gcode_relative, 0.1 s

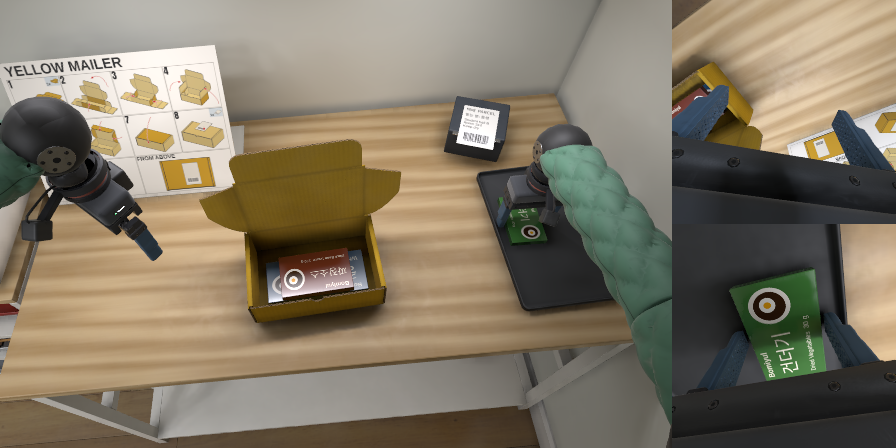R 715 -792 18, 0 1 -100, 16 99 1, 80. L 724 -90 243, 0 0 -100, 75 66 0, 110. Base. Camera 298 -343 832, 52 -8 -85, -22 -97 -4

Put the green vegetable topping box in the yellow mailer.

T1 G91 G1 X0.5 Y0.5 Z-0.8 A-0.4 B0.0 C-0.4 S60.2
